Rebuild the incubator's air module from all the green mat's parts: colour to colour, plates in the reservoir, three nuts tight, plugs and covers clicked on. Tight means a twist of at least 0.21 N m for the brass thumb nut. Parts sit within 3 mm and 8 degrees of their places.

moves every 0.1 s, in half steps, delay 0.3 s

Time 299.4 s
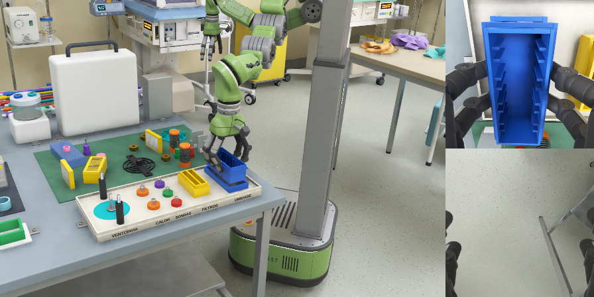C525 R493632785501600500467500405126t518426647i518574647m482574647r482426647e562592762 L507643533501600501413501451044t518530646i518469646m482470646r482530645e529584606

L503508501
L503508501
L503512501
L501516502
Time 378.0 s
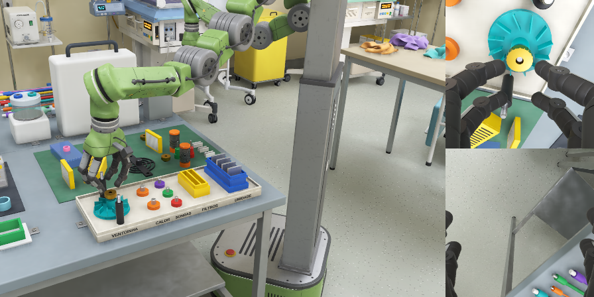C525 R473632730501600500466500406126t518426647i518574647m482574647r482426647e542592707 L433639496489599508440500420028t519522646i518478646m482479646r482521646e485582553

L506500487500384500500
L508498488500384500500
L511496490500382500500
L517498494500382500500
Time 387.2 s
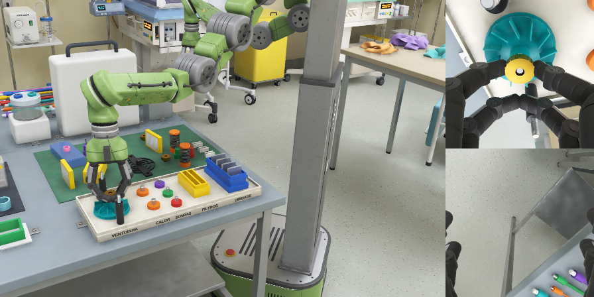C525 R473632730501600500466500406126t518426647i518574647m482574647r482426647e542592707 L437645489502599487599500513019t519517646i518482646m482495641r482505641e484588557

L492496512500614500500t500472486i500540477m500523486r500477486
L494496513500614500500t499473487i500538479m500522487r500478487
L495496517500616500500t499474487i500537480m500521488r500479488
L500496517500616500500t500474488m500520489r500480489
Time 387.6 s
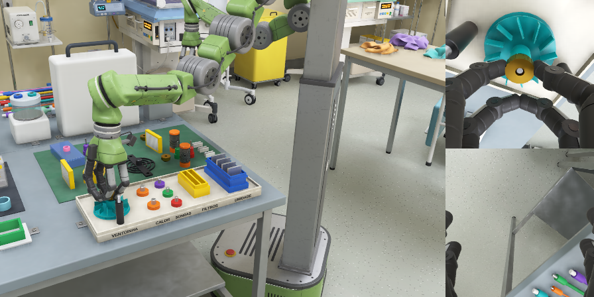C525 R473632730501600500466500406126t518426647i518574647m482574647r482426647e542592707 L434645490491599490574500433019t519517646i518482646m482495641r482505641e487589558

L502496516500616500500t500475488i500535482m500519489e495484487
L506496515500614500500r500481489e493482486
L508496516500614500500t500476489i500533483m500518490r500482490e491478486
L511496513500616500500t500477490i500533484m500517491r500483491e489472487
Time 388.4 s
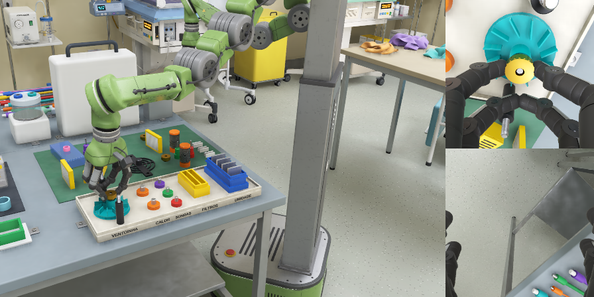C525 R473632730501600500466500406126t518426647i518574647m482574647r482426647e542592707 L434645497491599511420500439019t518517646i518482646m482495642r482505642e485583553

L517498500498616501500i500529487m500513493
L516498496498616501500t500480491i500528487r500487493
L514498493500614500500t500480492m500512494r500488494
L514498491500614500500t500481492i500527488
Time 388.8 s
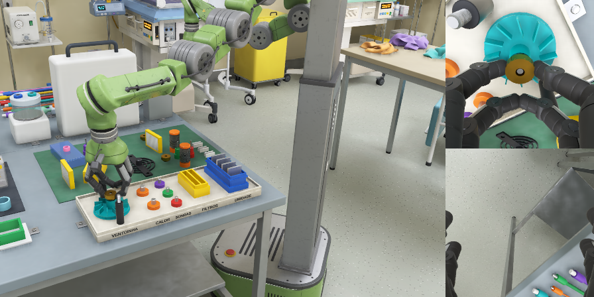C525 R473632730501600500466500406126t518426647i518574647m482574647r482426647e542592707 L437645498503599514402500522020t518518646i518482647m482495642r482505642e482577550

L511498490500608500500m500511494r500489494
L506498493500568500500i500526489m500511495r500489495
L504498499t500482493m500510495r500490495
Li500525489
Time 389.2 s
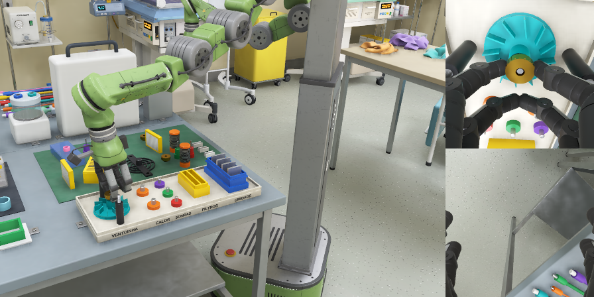C525 R473632730501600500466500406126t518426647i518574647m482574647r482426647e542592707 L440645496512599507453500588020t518518646i518482647m482495642r482506642e481575551

hold
Lt500487495i500519493m500507497r500493497
L503498503500496500500t500495498i500507498m500503499r500497499
L503496503500490500500t500501500i500499500m500499500r500501500
L502486506500470500500t500501500i500499500m500499500r500501500
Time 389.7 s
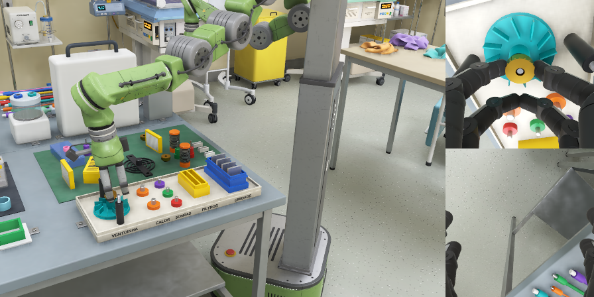C525 R473632730501600500466500406126t518426647i518574647m482574647r482426647e542592707 L440645495513599504471500596020t518518647i518482647m482495642r482506642e481575552

L501476508500446500500t500502500i500498500m500498500r500502500
L495472510498418501500t500502500i500498500m500498500r500502500
L492474512498394501500t500503500i500497500m500497500r500503500
L492484512500386500500t500501500i500499500m500491502r500509502
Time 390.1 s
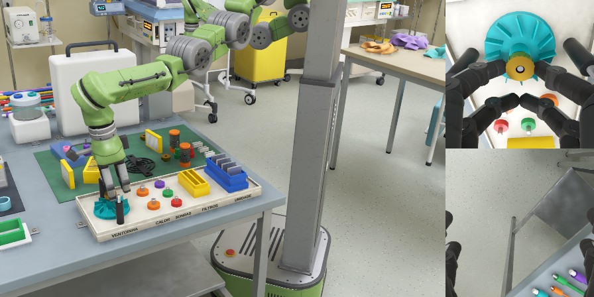C525 R473632730501600500466500406126t518426647i518574647m482574647r482426647e542592707 L440643496513599506456500590024t518520647i518480647m482493643r482507643e481574552

L490492508503384501500m500490503r500510503
L489498504501384502500m500490503r500510503
L487498500500384500500m500493502
L489498498500384500500r500504501
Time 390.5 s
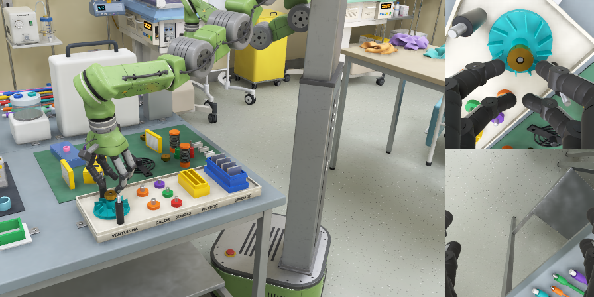C525 R473632730501600500466500406126t518426647i518574647m482574647r482426647e542592707 L438639498505599513405500532029t518522647i518478647m482488644r482513644e482575551

L489496493500384500500
L491498493501384502500
L494498489500384500500
L498500488500382500500
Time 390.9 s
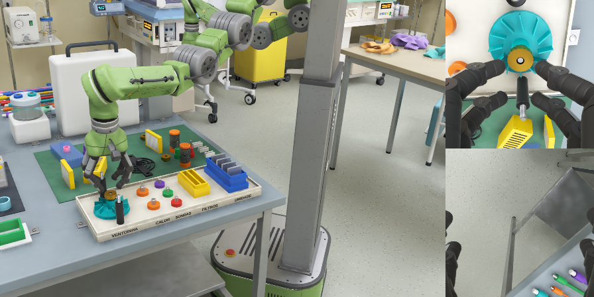C525 R473632730501600500466500406126t518426647i518574647m482574647r482426647e542592707 L434639497493599511415500447028t518522647i518478647m482479646r482521646e484580552

L500498487498382501500
L502498489500384500500
L506496487501384502500
L508498488501384502500
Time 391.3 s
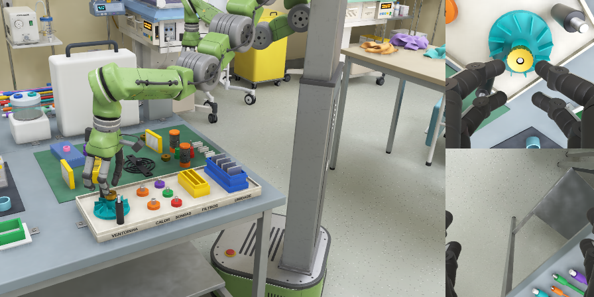C525 R473632730501600500466500406126t518426647i518574647m482574647r482426647e542592707 L432639494487599501488500401028t518522647i518478647m482479646r482521646e486585554

L511500490500384500500
L514496491500382500500
L517498494500382500500
L516508498500384500500
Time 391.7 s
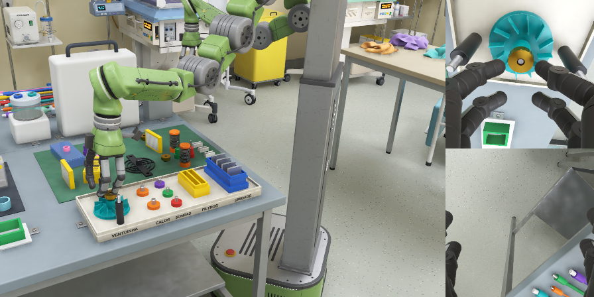C525 R473632730501600500466500406126t518426647i518574647m482574647r482426647e542592707 L433639491490599491569500427028t518522647i518478647m482479646r482521646e487589557

L516518503500384500500
L517522506500384500500
L515522507498392501500
L510512505498432501500
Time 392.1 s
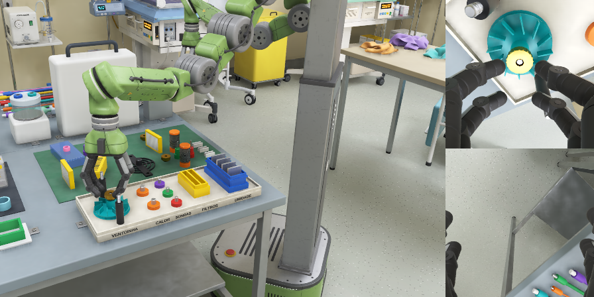C525 R473632730501600500466500406126t518426647i518574647m482574647r482426647e542592707 L437641490501599486600500507028t518522647i518478647m482479646r482521646e485588557

hold
hold
hold
L503498501501504502500t500494500i500506500m500504501r500496501
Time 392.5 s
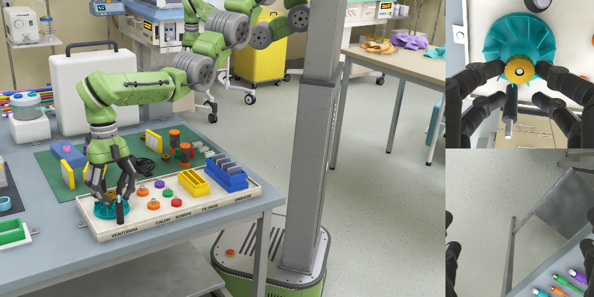C525 R473632730501600500466500406126t518426647i518574647m482574647r482426647e542592707 L439645490509599489576500565028t518522647i518478647m482479646r482521646e483586557

L502498499501510502500
L499498498500530500500i500503499m500504500r500495500
L497498497500554500500t500491496i500513495m500511496r500489496
L492498496500580500500t500477489i500534483m500530484r500470484
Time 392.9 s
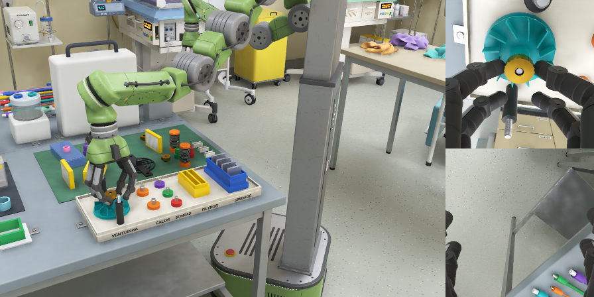C525 R473632730501600500466500406126t518426647i518574647m482574647r482426647e542592707 L439645490508599489577500563025t518520647i518479647m482480647r482520647e483586556

L489498498500602500500t500468482i500544472m500539474r500461474
L487496500498610501500t500472485i500540477m500526483r500474483
L489496504499612503500t500474487i500537480m500521488r500479488
L488496507500612500500t500476488i500535482m500519490r500481490
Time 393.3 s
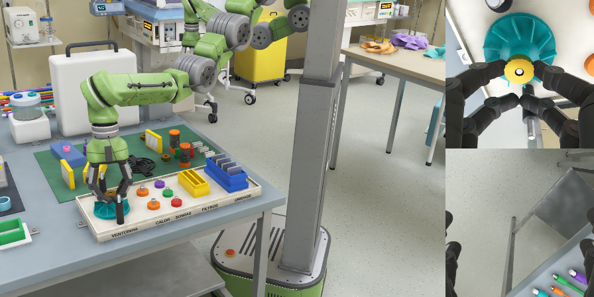C525 R473632730501600500466500406126t518426647i518574647m482574647r482426647e542592707 L437645489503599487598500520020t519517646i518482646m482495641r482505641e484588557

L489496510500612500500t500477489i500534483m500518491r500483491
L492496514500612500500t500478490i500532485m500517492r500484492
L495496515500614500500i500531485m500515492r500485492
L497496516500614500500t499480491i500529487m500514493r500486493
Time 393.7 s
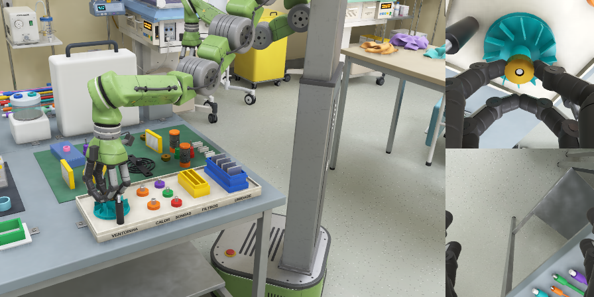C525 R473632730501600500466500406126t518426647i518574647m482574647r482426647e542592707 L434645490492599489580500440019t519517646i518482646m482495641r482505641e487590558

L500496517500612500500t499481492i500527488m500512494r500488494
L504496518500612500500t500482493i500526489m500511495r500489495
L506496517500612500500t500482493i500525489m500510495r500490495
L510496515500612500500t500483493i500524490m500509496r500491496
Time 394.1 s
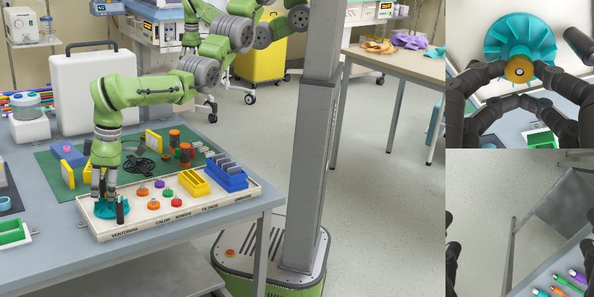C525 R473632730501600500466500406126t518426647i518574647m482574647r482426647e542592707 L432645493486599499506500400019t519517646i518482647m482495642r482506642e487588556

L513496512498612501500t500484493i500522491m500508496r500492496e491482486
L514496510500612500500t500485494i500520492m500506497r500493497e490480489
L516496509500606500500i500520493r500494498
L510496505500566500500t499486495i500519493m500505498r500495498
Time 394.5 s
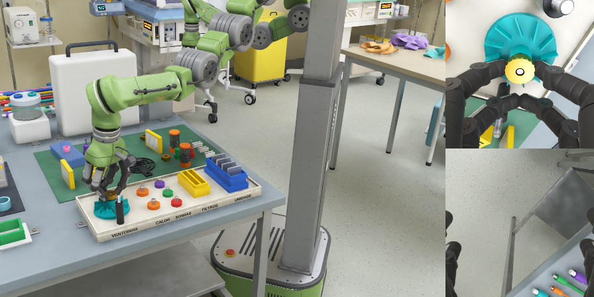C525 R473632730501600500466500406126t518426647i518574647m482574647r482426647e542592707 L433645497490599510429500429020t519518647i518482647m482495642r482506642e486583553

L505498502500524500500
Lt499487495i501519493m500504498r500495498
Li501518493r500496498
Lt500488496i501517494m500503499r500497499
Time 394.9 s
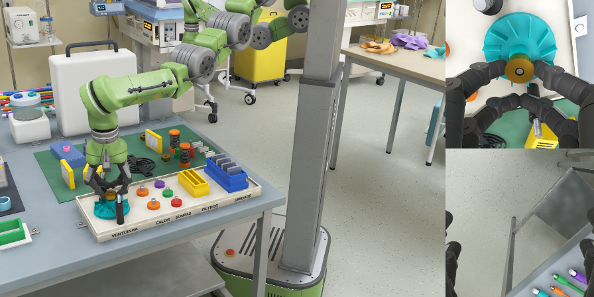C525 R473632730501600500466500406126t518426647i518574647m482574647r482426647e542593707 L435645498498599514402500482020t519518647i518481647m482494643r482506643e484580551

Li501516494
Lt499479491i501529487m500515492r500485492
Lt499467482i501544472m500530479r500470479
Lt499461475i501551462m500537470r500463470
hold
L505496502500508500500t500461475i501552461r500463471
L508494504500522500500m500536471
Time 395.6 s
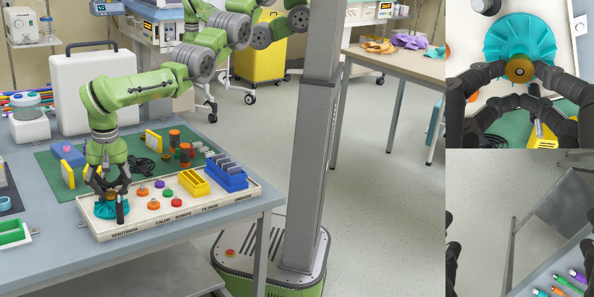C525 R473632730501600500466500406126t518426647i518574647m482574647r482426647e542593707 L436645498498599514401500483019t519517647i518482647m482495642r482505642e483579551

L508494504500530500500r500464471
L510496503498532501500
L509496501498534501500
L509494501500534500500
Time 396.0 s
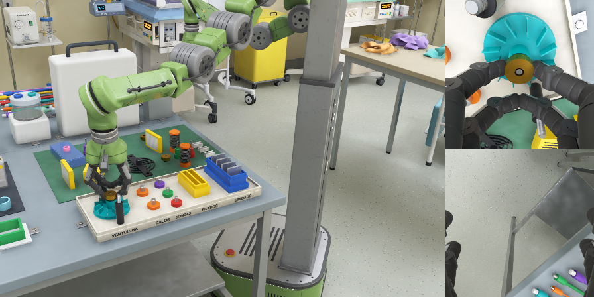C525 R473632730501600500466500406126t518426647i518574647m482574647r482426647e542593707 L436645498499599514400500490018t519516646i518482647m482495642r482504642e483579551

L509496501500534500500
L509496501500534500500
L509496501498534501500
L508496499498534501500
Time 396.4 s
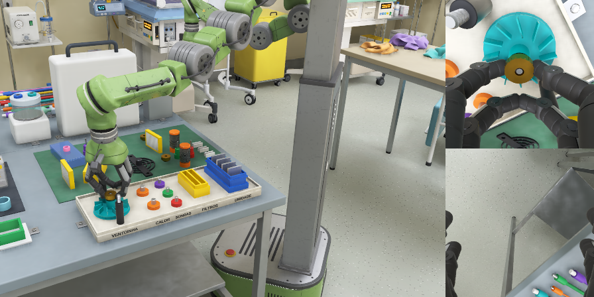C525 R473632730501600500466500406126t518426647i518574647m482574647r482426647e542593707 L437645498502599514401500515018t519516646i518482647m482495642r482505642e482578551

L508494499500534500500
L508496499500534500500
L508496499500534500500
L508496499500534500500
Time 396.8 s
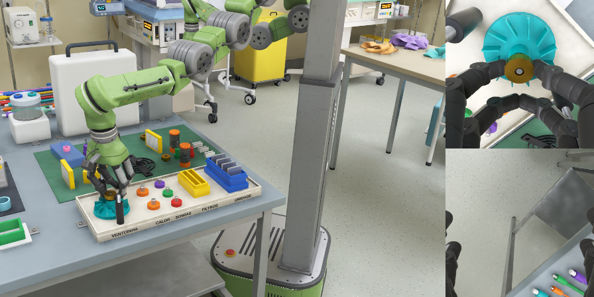C525 R473632730501600500466500406126t518426647i518574647m482574647r482426647e542593707 L438645498505599513408500539018t520516646i518482647m482495642r482505642e482577551

L508496497498534501500i501552461
L508496497498534501500t497461475i501552461
L508496497500536500500i502552461
L506496498500536500500i502552461
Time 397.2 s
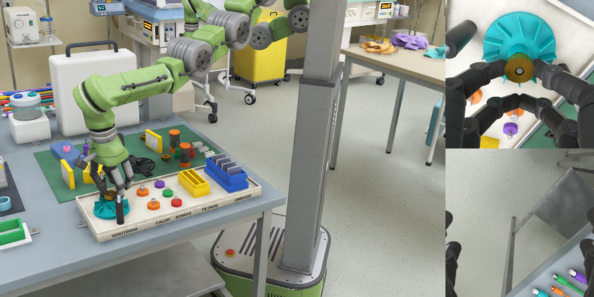C525 R473632730501600500466500406126t518426647i518574647m482574647r482426647e542593707 L439645497509599512421500561018t520516646i518482647m482495642r482505642e481575551

L506496498498528501500i502552461
Li502552461
L504496500500506500500i502552461
Li502552461
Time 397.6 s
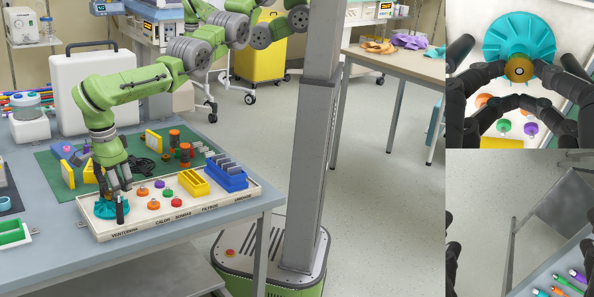C525 R473632730501600500466500406126t518426647i518574647m482574647r482426647e542593707 L440645497511599509438500578019t520516646i518482647m482495642r482505642e481575551

Li502552461
Lt499478490i502531485m500521488r500479488
L504494500t500499500i500501500m500501500r500499500
Lt500501500i500499500m500499500r500501500
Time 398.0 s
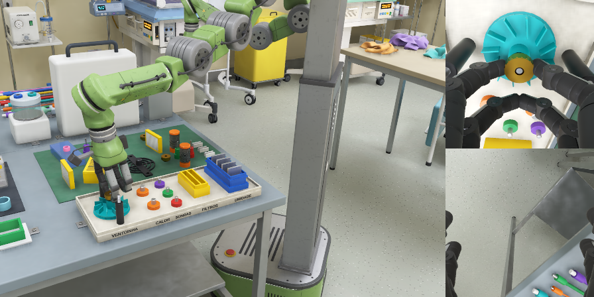C525 R473632730501600500466500406126t518426647i518574647m482574647r482426647e542593707 L440645496512599508442500581019t520517646i518482647m482495642r482505642e481575551

L503494501t499501500i500499500m500499500
Lt499501499i500499499m500499499r500501499
L503494501t500501499i500498499m500499499r500502499
L503484501t499505499i500494499m500489502r500511502
L503466501t499506499i500495499m500487503r500513503
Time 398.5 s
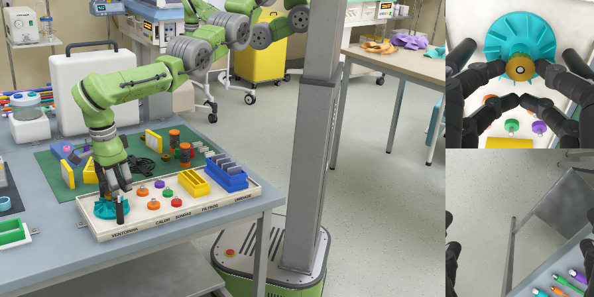C525 R473632730501600500466500406126t518426647i518574647m482574647r482426647e542593707 L440644496512599508443500582025t520520647i518479647m482493643r482507643e481575551

L497444516t498504500i500498500m500487504r500513504
L487422539501504502500t499500500m500491502e499500526
L473428570501508502500r500505501
L460458600498510501500i500501500
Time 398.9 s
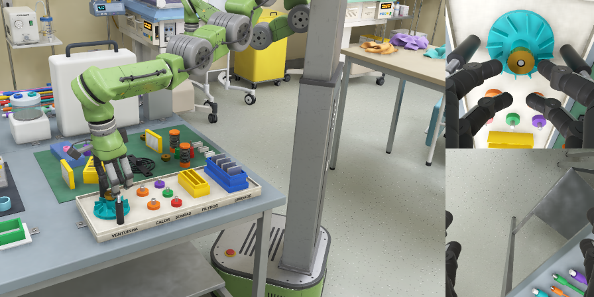C525 R473632730501600500466500406126t518426647i518574647m482574647r482426647e542593707 L440639496511599508443500582034t519525646i518475646m482483645r482517644e481574551

L453490620498510501500r500502500
L450506625500512504500
L450512625500512506500
L452516624498512505500
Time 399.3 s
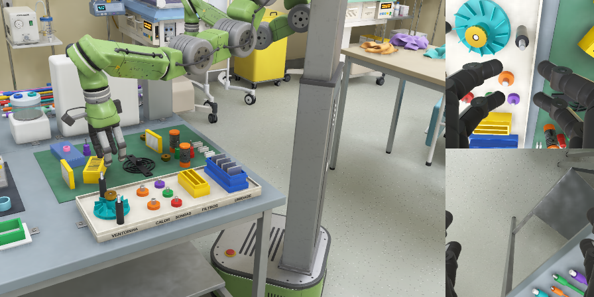C525 R473632730501600500466500406126t518426647i518574647m482574647r482426647e542592707 L433628513510599505448501586033t519524646i518475646m482477646r482523646e481576561

L452516624498512505500
L452516622498512507500
L451516621498512507500
L452518622498512507500
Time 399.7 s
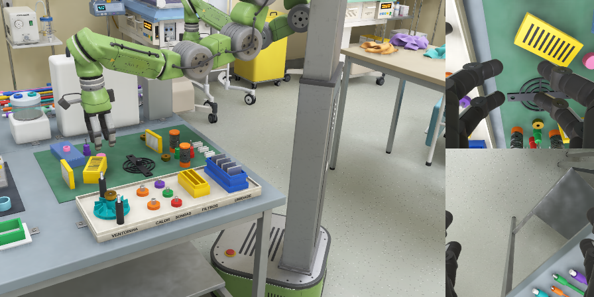C525 R473632730501600500466500406126t518426647i518574647m482574647r482426647e542592707 L422631540507600502456501590033t519524646i518476646m482477646r482524646e481584577

L455526615500510506500
L460540600500510506500
L473550570
L490552529
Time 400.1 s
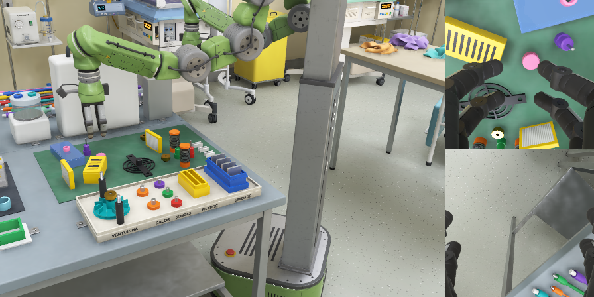C525 R473632730501600500466500406126t518426647i518574647m482574647r482426647e542592707 L410635567502600500465501594033t519524646i518476646m482477646r482524646e480590590

L500540504
L502518499
hold
L503498501501502502500
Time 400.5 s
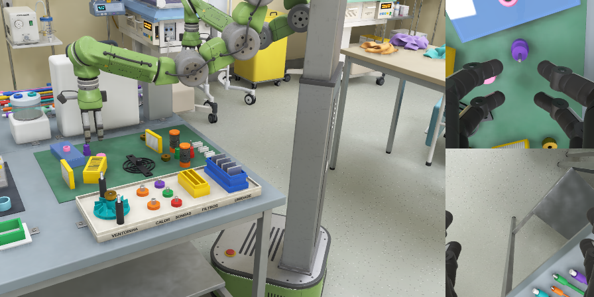C525 R473632730501600500466500406126t518426647i518574647m482574647r482426647e542592707 L405646579500600500468500595033t519524646i518476646m482477646r482524646e479596597

hold
L502496499
hold
L501504497500498500500i500501500
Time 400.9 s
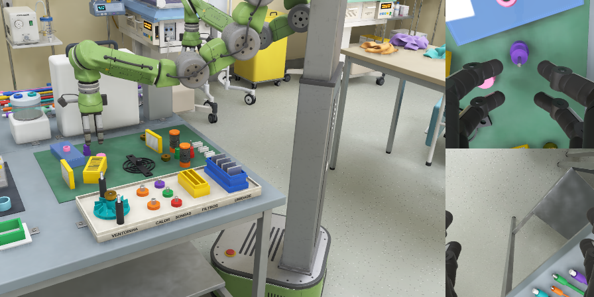C525 R473632730501600500466500406126t518426647i518574647m482574647r482426647e542592707 L405647579499600500469500595033t519524646i518476646m482477646r482524646e480597597

L497516497499496498500t500491497i500515495m500514496r500486496
L495524498t500499500i500502500m500501500r500499500
L497528499t500493498i500511497m500511497r500489497
L500520500t500482493i500524489m500524489r500476489
